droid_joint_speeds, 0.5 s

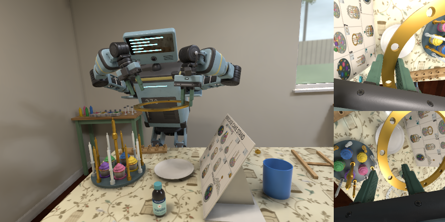R joints 126 8 -72 70 -76 94 -111, 524 48 415, 0 35 -94, 3 94 34, 46. L joints 123 48 -78 90 97 -102 -142, 543 291 350, 8 -8 -99, -8 -99 7, 24. Torso joints 435. Base. Camera 1300 438 470, -94 -30 -19, -29 95 -6

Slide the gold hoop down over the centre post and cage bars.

[0.01, -0.01, 0.00, -0.01, 0.00, 0.00, 0.01, 0.58, 0.00, 0.02, 0.00, 0.01, 0.00, 0.00, -0.01, 1.00, 0.000, 0.062, -0.138, -0.466]
